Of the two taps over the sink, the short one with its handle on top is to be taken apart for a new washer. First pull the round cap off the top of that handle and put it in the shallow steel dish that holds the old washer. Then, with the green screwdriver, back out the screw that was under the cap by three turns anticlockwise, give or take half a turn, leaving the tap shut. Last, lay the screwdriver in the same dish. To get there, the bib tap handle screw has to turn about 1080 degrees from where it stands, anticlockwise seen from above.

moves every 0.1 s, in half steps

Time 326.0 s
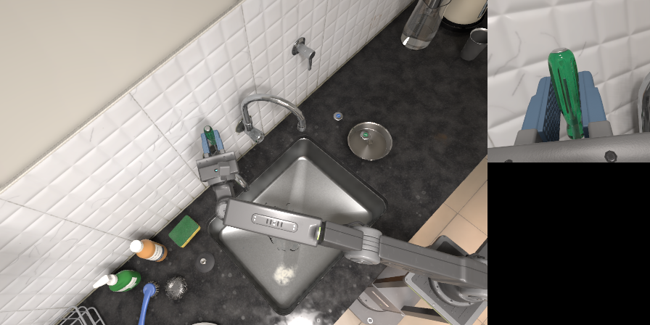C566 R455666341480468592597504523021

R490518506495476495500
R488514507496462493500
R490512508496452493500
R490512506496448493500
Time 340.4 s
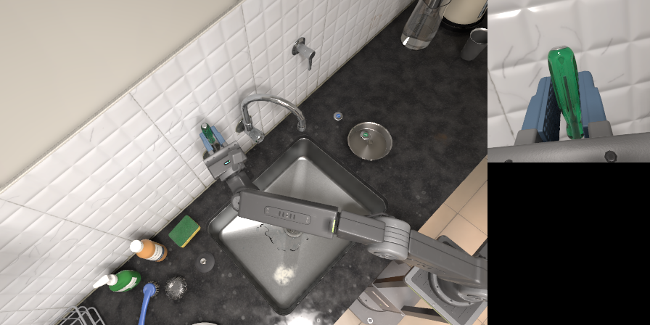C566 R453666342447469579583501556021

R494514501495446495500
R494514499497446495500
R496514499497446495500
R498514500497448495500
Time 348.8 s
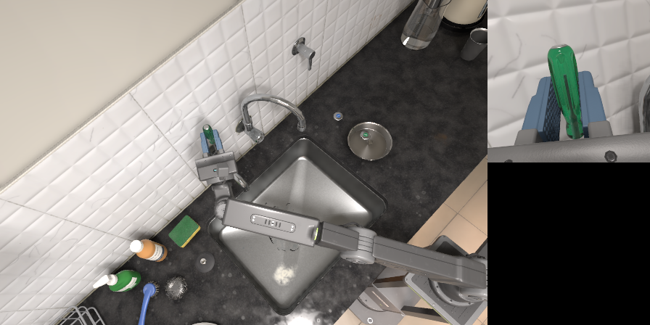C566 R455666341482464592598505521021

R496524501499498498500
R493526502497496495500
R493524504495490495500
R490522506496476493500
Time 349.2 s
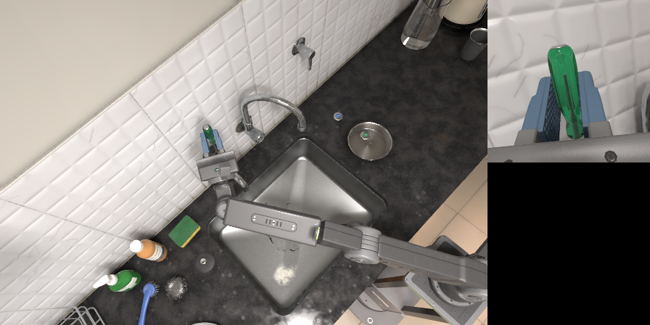C566 R455666341477464590596504526021

R490518506496462493500
R490518506496454493500
R491518504496450493500
R491518502496448493500
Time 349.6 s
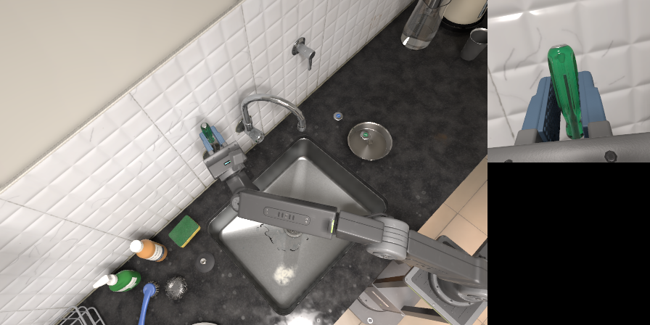C566 R453666342448466578583501556021

R493518502496446493500
R496518501498446493500
R498518500497448495500
R498518500499448496500
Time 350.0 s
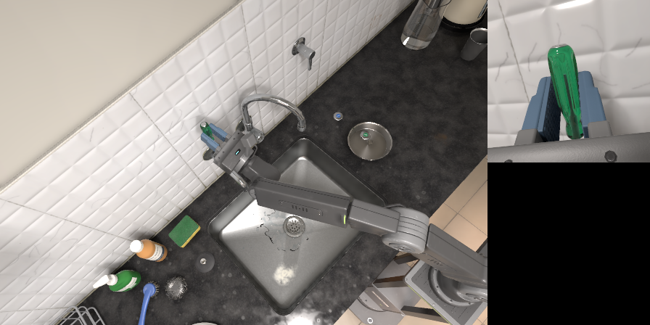C566 R453666342422467553556501583021

R496518499499446494500
R498516500499446494500
R498514500499448496500
R499514498501448496500
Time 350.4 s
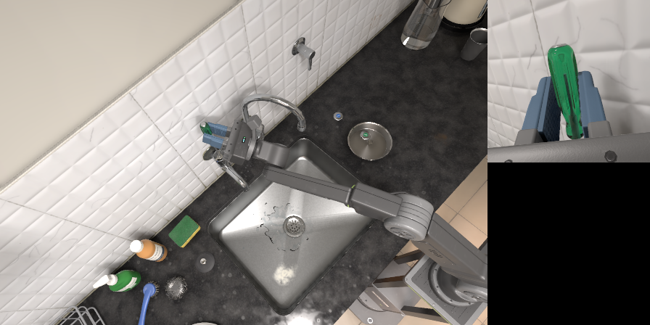C566 R452666342408468521522501598021

R499512498501448496500
R499512498501446496500
R500512498501446496500
R502506499500462498500
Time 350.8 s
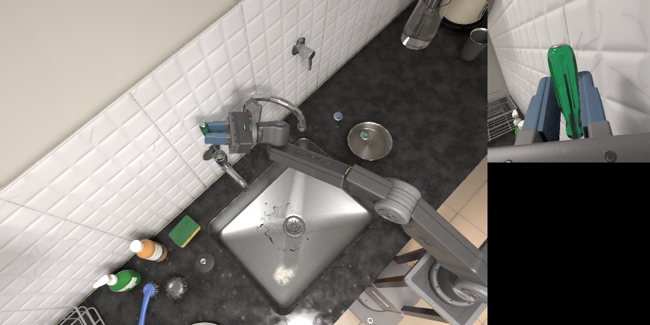C566 R452666341406468486485500599021

R502496500
R502490500502502500500
R501486502502512500500
R500488502500530500500
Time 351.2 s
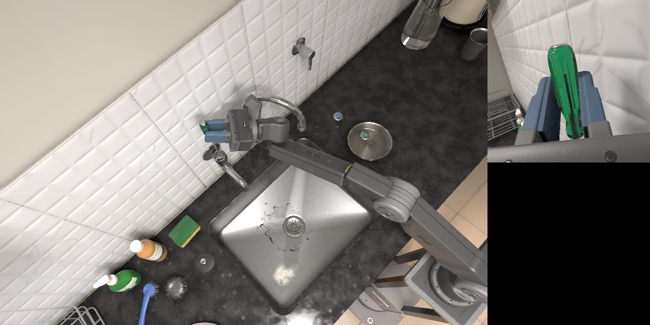C566 R452665341406468486486499599021

R500494502500550502500
R500498500500562502500
R501502502500564500500
R501502502499560498500
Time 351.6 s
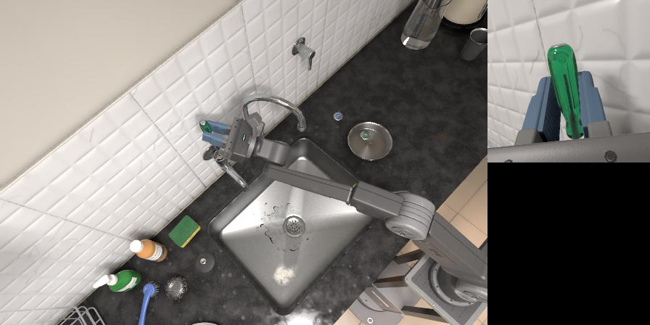C566 R453664342410467528530499595021

R500502502499556498500
R500500502500556500500
R501500502500556502500
R502502500500556502500
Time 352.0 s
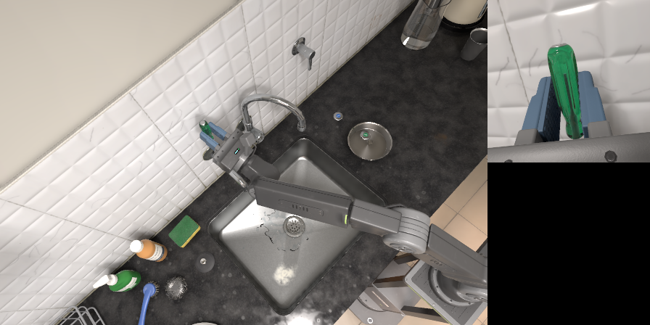C566 R453664342428467561565500576021

R504500501500560502500
R506502501500564502500
R507502498501560502500
R507502496501554502500
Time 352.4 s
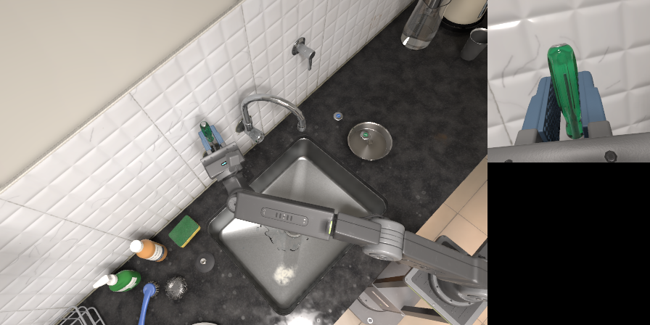C566 R454664342461466585591502542021

R509502496501546504500
R507504498503534505500
R504504499503520503500
R504500499501510502500
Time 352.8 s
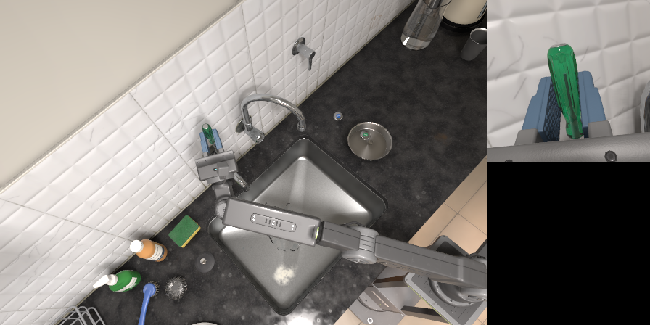C566 R455665341481464591598504522021

hold
R500498500
hold
hold
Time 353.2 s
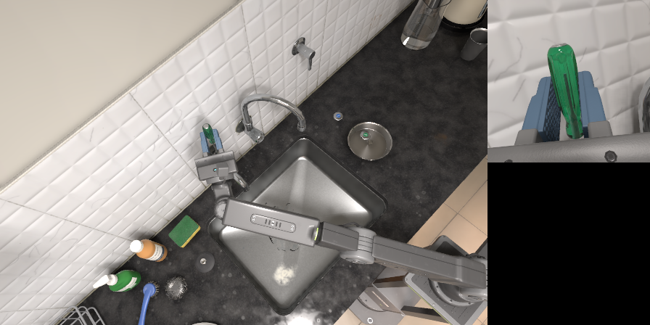C566 R455665341482464592598504521021

R492504506498490493500
R487512509495482488500
R490520508494486490500
R493524504495494495500
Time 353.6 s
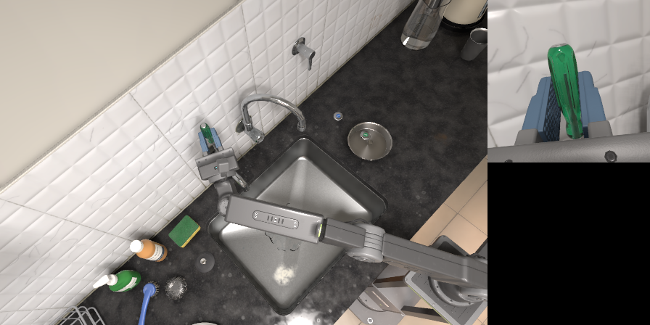C566 R453667342472467590596500529021

R495524503497496497500
R495524503497490497500
R496520501499474498500
R496518501499460498500
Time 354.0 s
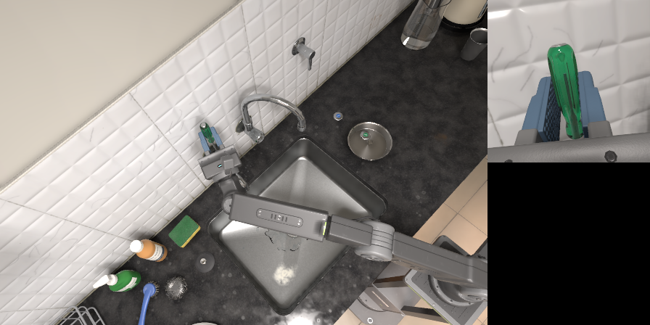C566 R453667342461467586591500541021

R496516499499452498500
R496514499497450497500
R496516499497450497500
R497516497497450495500
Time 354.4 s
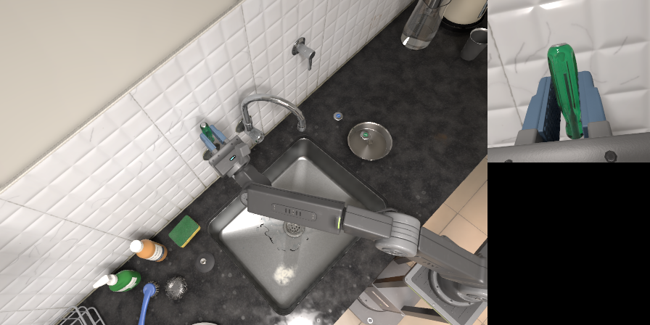C566 R453667342434467567571500570021

R499516498497450495500
R499514498499450496500
R498514500499450496500
R496514499499450496500
